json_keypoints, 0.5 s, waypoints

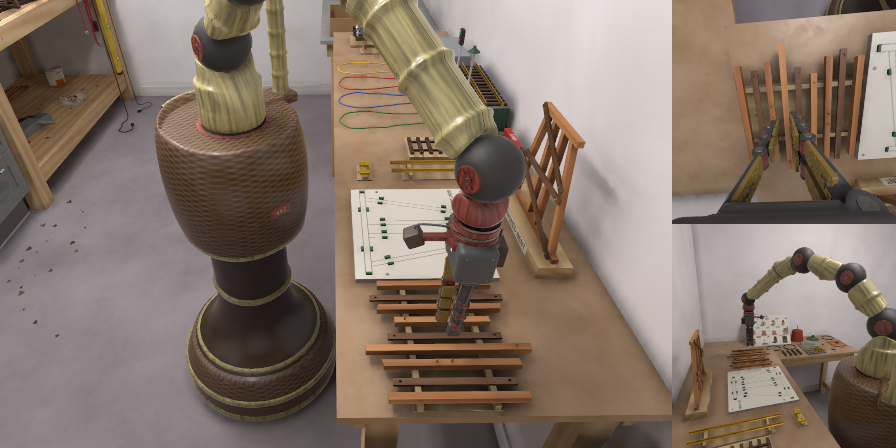R 765 -65 107, -1 -1 -100, -73 69 0, 17. Camera 1008 -526 690, -58 52 -63, 67 74 -1
{"arm": {"points": [765.8, -64.4, 226.7, 778.4, -78.1, 106.7, 751.1, -52.3, 106.8]}}

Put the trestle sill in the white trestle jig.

{"arm": {"points": [778.5, -55.5, 217.0, 792.7, -68.3, 97.1, 764.7, -43.3, 97.0]}}
